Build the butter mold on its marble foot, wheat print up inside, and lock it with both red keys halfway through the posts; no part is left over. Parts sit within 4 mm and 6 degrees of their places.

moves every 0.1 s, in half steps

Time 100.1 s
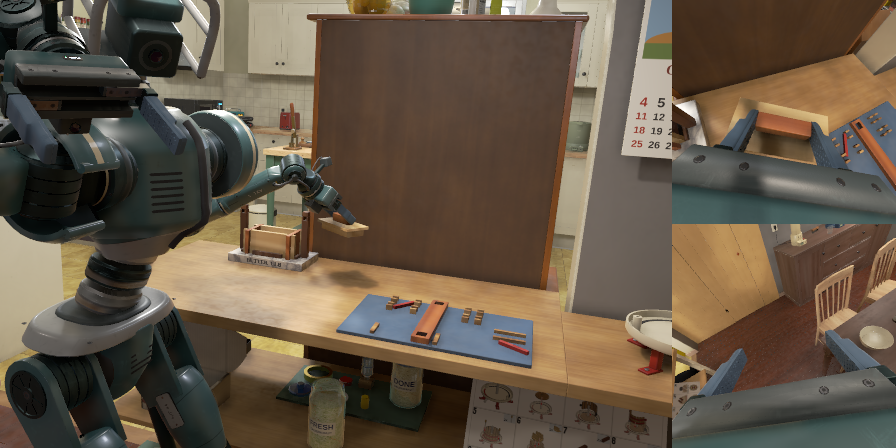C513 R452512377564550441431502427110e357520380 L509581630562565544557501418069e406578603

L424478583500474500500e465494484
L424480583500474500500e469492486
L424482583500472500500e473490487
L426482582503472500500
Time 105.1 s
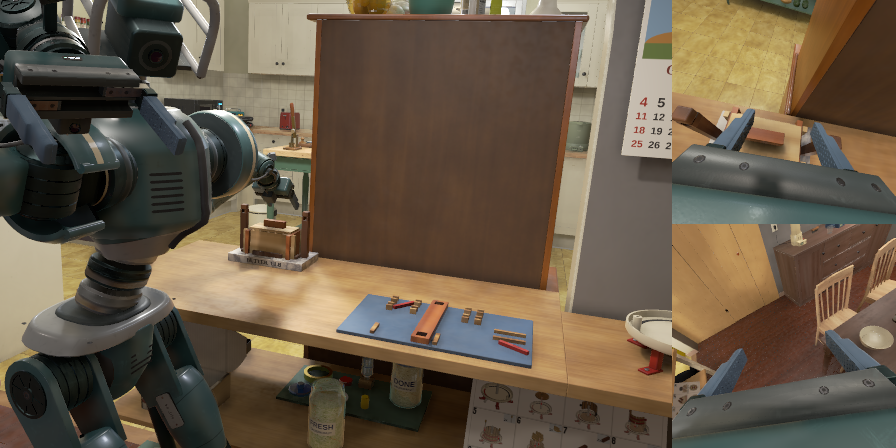C513 R452512377564550441431502427110e357520380 L464582685525565571594501466078e401580597

L591456478494500503500
L599472472494500503500
L603486468491500503478
L602498464491500503500
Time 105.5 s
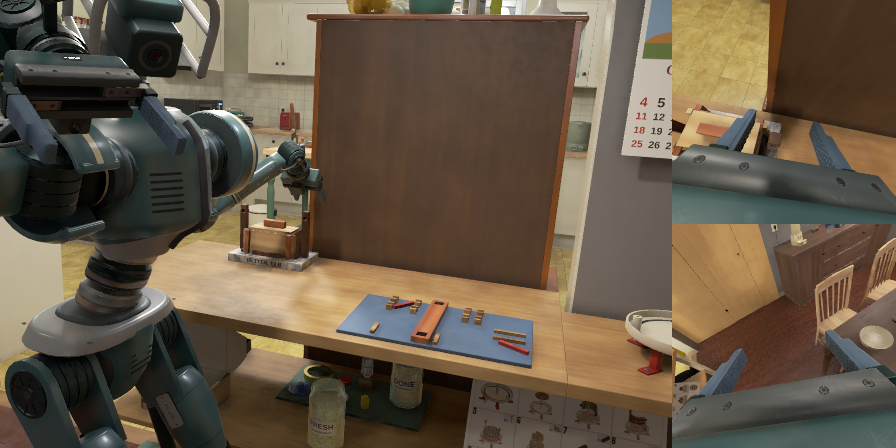C513 R452512377564550441431502427110e357520380 L486577679523570568594502466071e414576609

L602506458491500503500
L599514455491500503500e552466539
L597520450491502503500e549464536
L591526444491502503500e555470527
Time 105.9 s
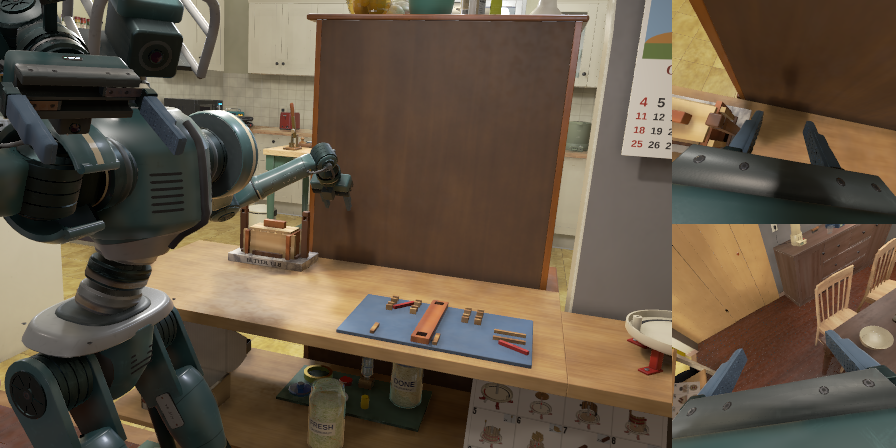C513 R452512377564550441431502427110e357520380 L505580670522574564594502466056e427570617

L590526440491500503500e558464527
L584530437491500503500e558462524
L581534431491502503500
L577534427490502501500
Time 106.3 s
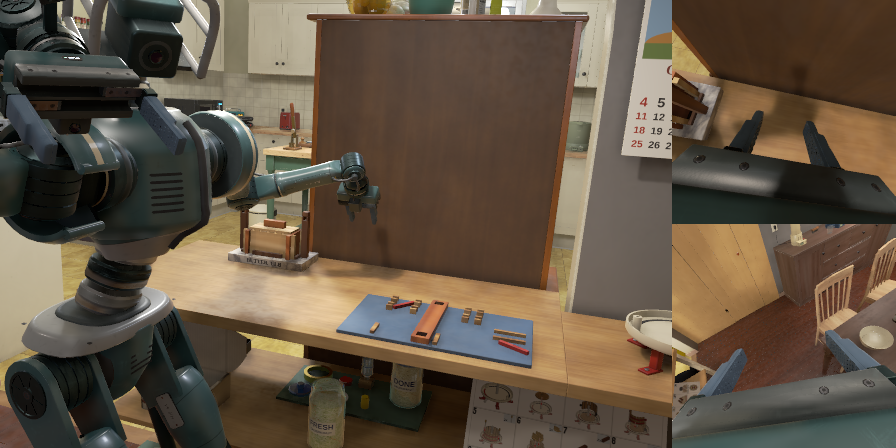C513 R452512377564550441431502427110e357520380 L525588654520578559594502466056e440563622

L574534424490502501500
L570536420491500503500
L564536417491500503500
L556534417491502503500
